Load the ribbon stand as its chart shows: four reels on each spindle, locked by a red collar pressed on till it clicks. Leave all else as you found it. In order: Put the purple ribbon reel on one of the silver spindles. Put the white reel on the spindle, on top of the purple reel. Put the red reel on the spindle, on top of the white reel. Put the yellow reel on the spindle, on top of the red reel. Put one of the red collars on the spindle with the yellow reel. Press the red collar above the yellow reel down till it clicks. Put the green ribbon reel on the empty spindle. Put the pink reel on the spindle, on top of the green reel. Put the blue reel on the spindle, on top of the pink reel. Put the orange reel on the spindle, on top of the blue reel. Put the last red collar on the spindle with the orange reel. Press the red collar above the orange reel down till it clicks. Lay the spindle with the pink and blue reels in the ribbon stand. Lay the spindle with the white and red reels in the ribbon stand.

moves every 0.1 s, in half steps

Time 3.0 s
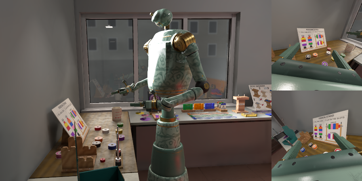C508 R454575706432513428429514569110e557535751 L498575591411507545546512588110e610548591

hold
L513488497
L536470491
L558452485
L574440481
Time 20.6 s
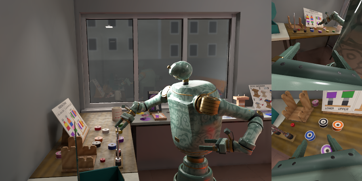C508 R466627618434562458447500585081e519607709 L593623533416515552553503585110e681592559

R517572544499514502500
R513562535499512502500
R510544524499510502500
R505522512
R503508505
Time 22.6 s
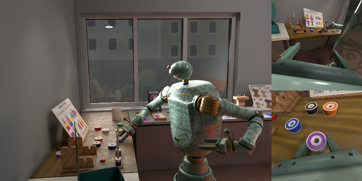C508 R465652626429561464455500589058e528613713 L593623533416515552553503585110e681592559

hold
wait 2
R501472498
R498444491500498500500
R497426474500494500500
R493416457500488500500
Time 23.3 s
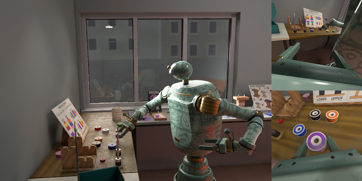C508 R465642624430561463453500588058e525610713 L593623533416515552553503585110e681592559

R491412443500486500500
R490414439500484500500
R491414435500484500500
R491416435500484500500
R490418433500482500500e449486438
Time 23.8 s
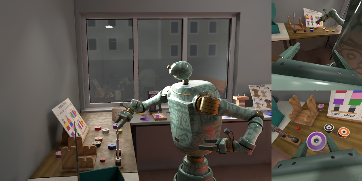C508 R462617606437561453440500580058e511607700 L593623533416515552553503585110e681593559

R490420431498482501500
R491420429498482501500
R491424429500482500500
R491428429500482500500
R491436435499484502500
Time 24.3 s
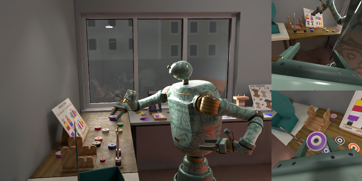C508 R460599589445561444429500570058e499600683 L593623533416515552553503585110e681592559

R494448448499488502500
R496464463500492500500
R497480482500494500500
R499494496
hold
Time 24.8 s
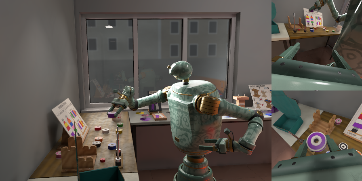C508 R458591581449561440424500565058e495595675 L593623533416515552553503585110e681592559

hold
hold
R517498482
R536498462
R554498442e493502442
R563500430e495504430
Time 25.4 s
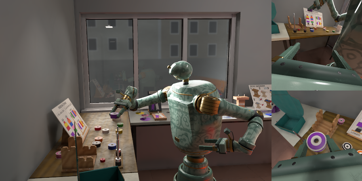C508 R465591573449561440424499565058e494595668 L593623533416515552553503585110e681592559

R568504428
R568508428
R563510432
R556514441
R544512454
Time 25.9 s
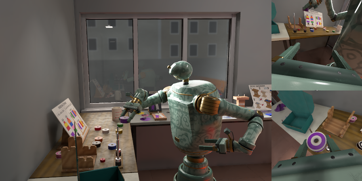C508 R481594555448561440424500565058e494595649 L593623533416515552553503585110e681592559

R530508467
R517504484
hold
hold
R500498500
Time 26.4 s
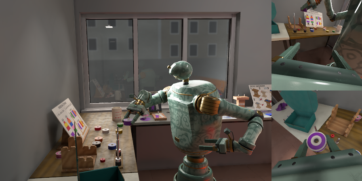C508 R486595551449561440424500565058e495595645 L593623533416515552553503585110e681592559

hold
hold
hold
R485504481
R468508460
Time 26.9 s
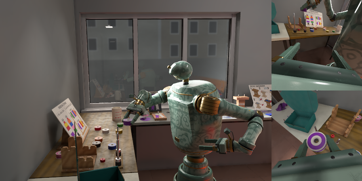C508 R485595550449561440424500565058e495595644 L593623533416515552553503585110e681592559

R457510446e510502463
R455508444
R455510444
R457510446
R468514458
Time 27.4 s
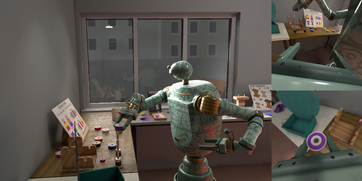C508 R473598535449562440424500565058e498593634 L593623533416515552553503585110e681592559

R480518474
R491526489
R497538497
R498556499
R500572500
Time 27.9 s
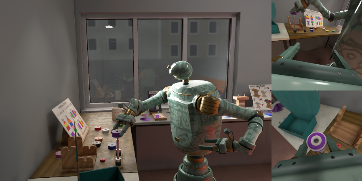C508 R470606531449561440424500565058e500597632 L593623533416515552553503585110e681592559

R502582501
R502582501
R501584502
R499582502
R500572500
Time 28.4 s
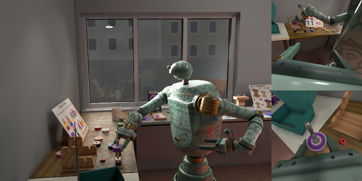C508 R470630531449561440424500565058e503607635 L593623533416515552553503585110e681592559

R502558501
R502542501
R501530502
R500514500
hold
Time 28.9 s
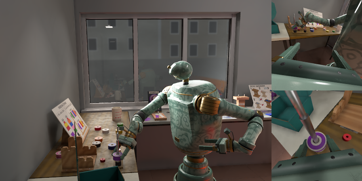C508 R470640531449561440424500565058e506611636 L593623533416515552553503585110e681592559

hold
hold
R500502500500500500521
hold
hold
hold
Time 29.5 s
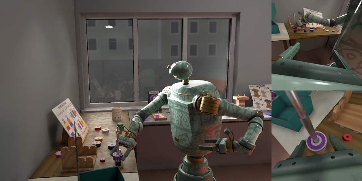C508 R470641531449561440424500565079e506611636 L593623533416515552553503585110e681593559

R509490511500502500500
R523478527
R543472545500506500500
R561474557501512498500e514536533
R562482569501520496500
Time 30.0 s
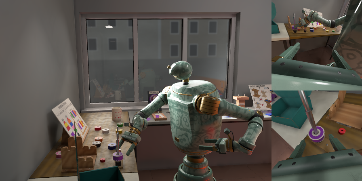C508 R478636539446561442427500568079e506615642 L593623533416515552553503585110e681593559

R547492586501526496500
R516498598502526499500
R483498603502520499500
R464500606502516499500
R458500607501516498500
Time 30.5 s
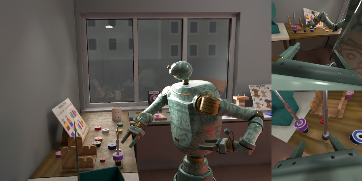C508 R480635564437563454441501581079e509622658 L593623533416515552553503585110e681592559

R458498607501516498500
R458498607501516496500
R458498607502516499500
R458500607502514499500
R458500607501514498500
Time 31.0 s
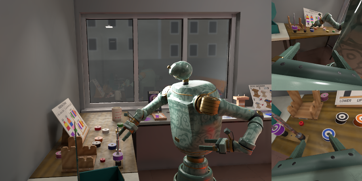C508 R470634592433564463452501588079e510618682 L593623533416515552553503585110e681593559

R458498607501514498500
R458498605502516499500
R460500605502516499500
R460500605501514498500
R460498605501514498500
